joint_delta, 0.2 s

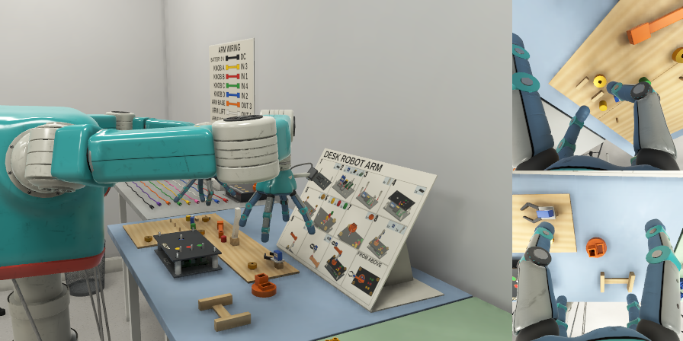R joints 82 62 -68 103 -85 90 14, 468 -243 141, 0 1 -100, -72 -70 -1, 126, tips 0 -72 123, 76 0 122, 0 73 123, -76 0 122. L joints 70 61 -65 94 -94 87 -43, 503 300 70, 0 1 -100, 0 -100 -1, 35, tips 0 24 123, 96 0 109, 0 -24 123, -96 0 109. Torso joints 378. Base. Camera 5 -1112 450, 42 89 -19, 90 -43 -1

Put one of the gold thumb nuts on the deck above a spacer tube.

Rt500499500i496500501m500500500r503500501 L500500500500500500500499t500500500i499500500m500500500r500500500 B500500500
